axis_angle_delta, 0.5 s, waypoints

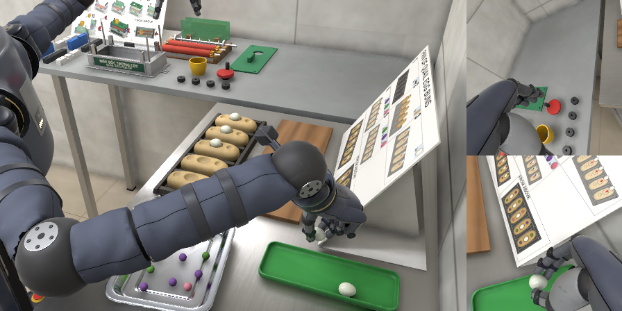R 583 -476 89, -7 15 -99, 98 20 -4, 17, tips 15 29 124, 25 60 126, 7 62 125, -10 41 61, -22 40 55. L 500 280 255, 0 0 -100, -100 0 0, 96, tips 15 12 123, 21 -106 124, 4 -106 125, -13 -107 122, -28 -104 102. Camera 291 -941 605, 24 79 -56, 96 -30 -1

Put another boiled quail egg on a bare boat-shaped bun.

right position: -3.7 4.6 0.0; rotation: -0.10 -0.10 0.99 37.1; gripper: 0.2; thumb: 0.2 0.7 -0.1; index: -0.2 -0.5 -0.2; middle: 0.0 -0.1 -0.1; ring: -0.1 0.1 -0.1; little: 0.0 0.0 -0.1
left position: 0.0 0.0 0.0
